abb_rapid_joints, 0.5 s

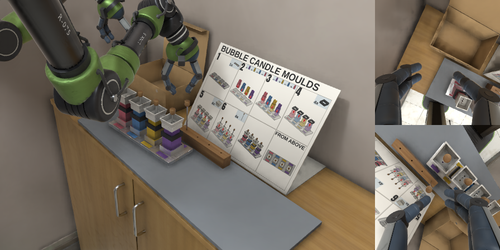R joints -21 19 90 -35 -91 -120, 591 -88 190, -2 2 -100, -70 71 2, 26, tips 0 -22 146, 12 21 146, -12 21 146. L joints 8 20 96 39 -96 100, 640 234 241, 26 5 -97, 22 -98 0, 62, tips 0 40 145, 12 -39 147, -12 -39 146. Torso joints 837. Base. Camera -136 -716 678, 65 54 -54, 65 -76 3
T_ROB_R: MoveAbsJ [-21.2,19.4,90.1,-35.1,-91.4,-119.9], vmax, fine, tool0;
T_ROB_R: g_MoveTo 25.9;
T_ROB_R: Set_thumb [0.0,-22.0,145.6];
T_ROB_R: Set_index [11.5,20.7,146.1];
T_ROB_R: Set_middle [-11.5,21.1,146.1];
T_ROB_L: MoveAbsJ [8.2,20.2,96.0,39.2,-95.7,100.2], vmax, fine, tool0;
T_ROB_L: g_MoveTo 61.5;
T_ROB_L: Set_thumb [0.0,40.0,145.3];
T_ROB_L: Set_index [11.5,-38.7,146.5];
T_ROB_L: Set_middle [-11.5,-38.6,146.5];
Set_torso [837.3];
Set_base [0.0,0.0,0.0];

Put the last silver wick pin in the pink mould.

T_ROB_R: MoveAbsJ [-19.2,20.7,86.3,-37.8,-92.7,-113.6], vmax, fine, tool0;
T_ROB_R: g_MoveTo 26.2;
T_ROB_R: Set_thumb [0.0,-21.4,145.6];
T_ROB_R: Set_index [11.5,20.9,146.0];
T_ROB_R: Set_middle [-11.5,21.3,146.0];
T_ROB_L: MoveAbsJ [8.2,20.2,96.0,39.2,-95.8,100.2], vmax, fine, tool0;
T_ROB_L: g_MoveTo 62.1;
T_ROB_L: Set_thumb [0.0,40.2,145.3];
T_ROB_L: Set_index [11.5,-39.1,146.6];
T_ROB_L: Set_middle [-11.5,-39.0,146.5];
